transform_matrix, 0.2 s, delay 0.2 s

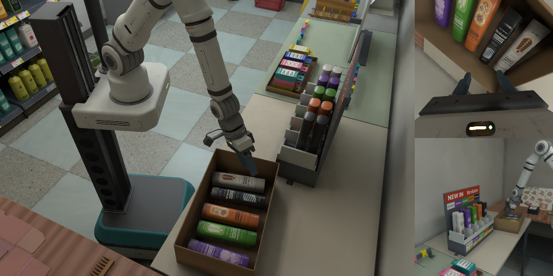R 512 -279 158, 38 -27 -88, -41 80 -43, 60. Base. Camera 456 -936 937, -8 70 -71, 99 11 -1
matrix: -0.826 -0.412 0.384 0.512 -0.528 0.804 -0.273 -0.279 -0.197 -0.428 -0.882 0.158; gripper: 0.060
base: 0.000 0.000 0.000

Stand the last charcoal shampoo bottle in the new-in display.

matrix: -0.933 -0.202 0.299 0.497 -0.261 0.950 -0.171 -0.290 -0.249 -0.238 -0.939 0.151
